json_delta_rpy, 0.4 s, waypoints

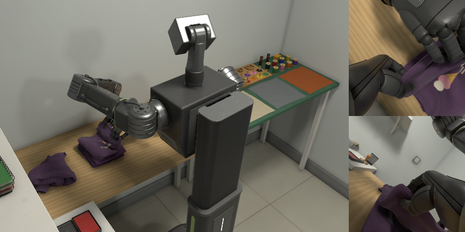R 402 113 96, 5 71 -70, 1 70 71, 3, tips 13 35 102, 18 51 105, 4 51 105, -10 47 102, -24 47 92. L 515 108 96, 5 71 -71, 2 71 71, 3, tips 15 -34 104, 17 -50 106, 3 -48 105, -11 -43 102, -23 -44 92. Base. Camera -724 780 1181, 60 -54 -59, -65 -76 3

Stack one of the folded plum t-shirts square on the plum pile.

{"right": {"position": {"x": -1.9, "y": -11.5, "z": -26.0}, "rotation": {"roll": 1.9, "pitch": 0.0, "yaw": -0.4}, "grip": 0.00, "thumb": {"thumb_x": 1.8, "thumb_y": 12.0, "thumb_z": -4.8}, "index": {"index_x": -0.6, "index_y": -10.8, "index_z": -4.1}, "middle": {"middle_x": 0.2, "middle_y": -5.4, "middle_z": -2.4}, "ring": {"ring_x": -0.5, "ring_y": 0.0, "ring_z": -0.5}, "little": {"little_x": 0.1, "little_y": 0.8, "little_z": 0.0}}, "left": {"position": {"x": -1.9, "y": -11.5, "z": -26.0}, "rotation": {"roll": 2.1, "pitch": -0.5, "yaw": 0.1}, "grip": 0.00, "thumb": {"thumb_x": 0.1, "thumb_y": -18.0, "thumb_z": -8.1}, "index": {"index_x": -0.3, "index_y": 13.1, "index_z": -5.1}, "middle": {"middle_x": 0.3, "middle_y": 4.2, "middle_z": -2.2}, "ring": {"ring_x": 0.1, "ring_y": -0.1, "ring_z": -0.2}, "little": {"little_x": 0.2, "little_y": -0.9, "little_z": 0.0}}, "base": {"forward": 0.0, "left": 0.1, "turn_left": 0.0}}
